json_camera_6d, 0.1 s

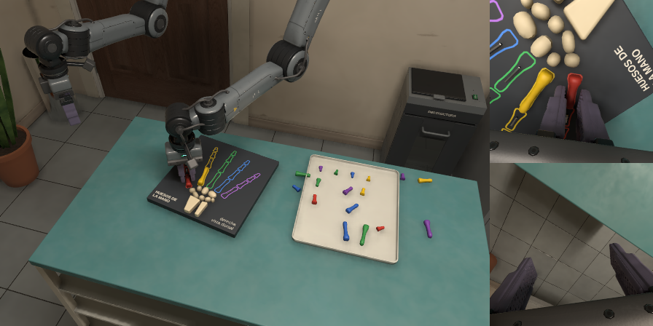R -495 -151 1130, 0 70 71, 46 63 -62, 94. L -166 37 1152, -1 70 72, -98 14 -14, 18. Base. Camera 892, 0 -70 -72
{"right": {"position": [-0.495, -0.151, 1.130], "rotation": [0.885, -0.333, 0.324, 0.465, 0.631, -0.621], "gripper": 0.094}, "left": {"position": [-0.166, 0.037, 1.152], "rotation": [0.202, 0.701, -0.684, -0.979, 0.141, -0.145], "gripper": 0.018}, "base": [0.000, 0.000, 0.000]}

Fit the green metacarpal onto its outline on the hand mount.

{"right": {"position": [-0.495, -0.151, 1.131], "rotation": [0.885, -0.333, 0.324, 0.465, 0.631, -0.621], "gripper": 0.094}, "left": {"position": [-0.164, 0.025, 1.140], "rotation": [0.202, 0.702, -0.683, -0.979, 0.141, -0.144], "gripper": 0.027}, "base": [0.000, 0.000, 0.000]}
